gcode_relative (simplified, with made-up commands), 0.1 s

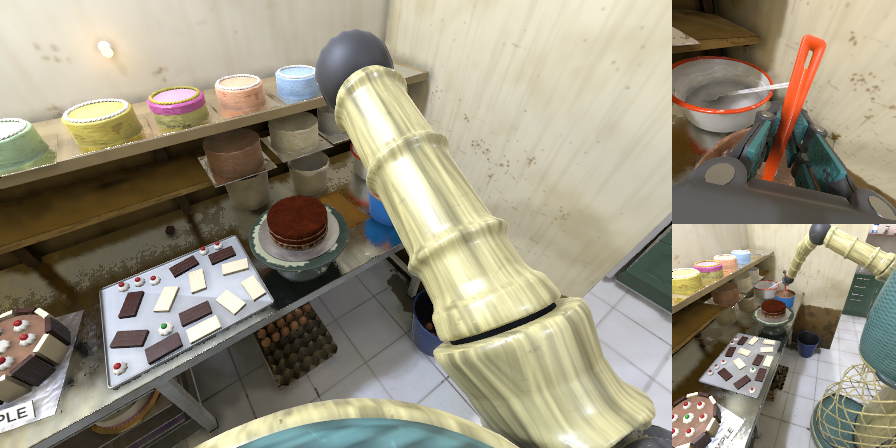R 962 -574 1068, 56 -73 -40, -79 -61 1, 18. Base. Camera 129 -28 1642, 69 -23 -69, -32 -95 0

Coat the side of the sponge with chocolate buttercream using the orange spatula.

G91 G1 X-1.2 Y2.5 Z22.4 A-0.9 B-0.9 C1.4 S0.2
